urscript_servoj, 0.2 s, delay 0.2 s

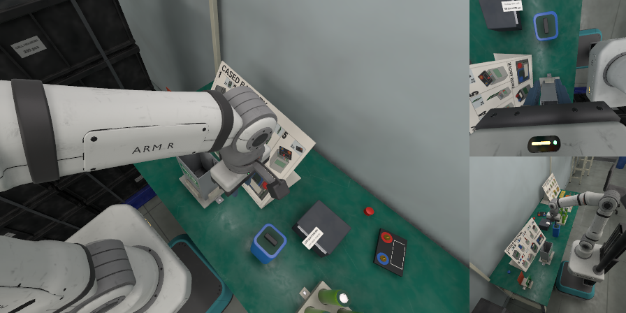R joints 14 -7 126 1 61 -102, 379 -79 1082, 0 1 -100, -100 5 0, 30. Torso joints 480. Base. Camera 228 -207 1537, 37 35 -86, 69 -73 0
servoj([0.2491, -0.1272, 2.2038, 0.0115, 1.0652, -1.7789])
rq_move(185)
set_torso([0.480])
set_base([0.000, 0.000, 0.0000])

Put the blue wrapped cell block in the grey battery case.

servoj([0.5146, -0.0019, 2.2209, -0.0031, 0.9245, -2.0553])
set_base([0.000, 0.000, -0.0001])
